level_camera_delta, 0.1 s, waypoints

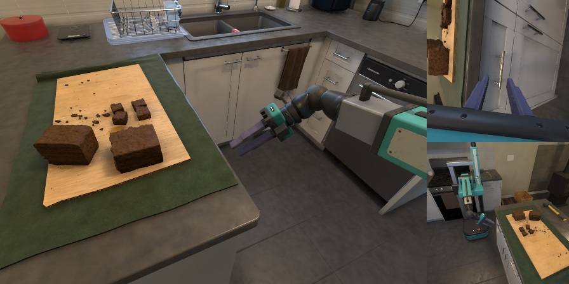R 90 489 495, -78 60 -16, 57 79 20, 42. Camera 601, 1 68 73, 100 -2 0

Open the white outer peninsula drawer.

R494529508501498508500
